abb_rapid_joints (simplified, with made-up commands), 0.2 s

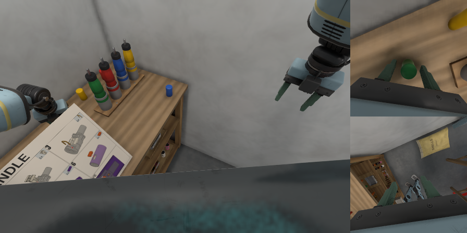R joints 142 -14 143 110 -127 -46 158, 416 -382 272, 0 0 -100, -62 -78 0, 62. L joints 79 44 -96 55 -100 53 40, 567 458 38, 19 9 -98, 41 -91 0, 62. Torso joints 503. Base. Head -4 54. Camera 107 -5 658, 59 -4 -81, -7 -100 0
T_ROB_R: MoveAbsJ [142.2,-13.8,143.4,109.6,-126.7,-45.8,157.7], v10, fine, tool0;
T_ROB_R: g_MoveTo 62.4;
T_ROB_L: MoveAbsJ [78.6,44.4,-96.1,54.6,-99.6,53.5,40.4], v10, fine, tool0;
T_ROB_L: g_MoveTo 62.4;
Set_torso [502.6];
Set_base [0.0,0.0,0.0];
Set_head [-4.3,54.1];

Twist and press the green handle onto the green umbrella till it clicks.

T_ROB_R: MoveAbsJ [142.1,-13.8,143.4,109.5,-126.7,-45.8,157.8], v10, fine, tool0;
T_ROB_L: MoveAbsJ [78.1,44.0,-96.1,53.8,-99.5,52.9,40.1], v30, fine, tool0;
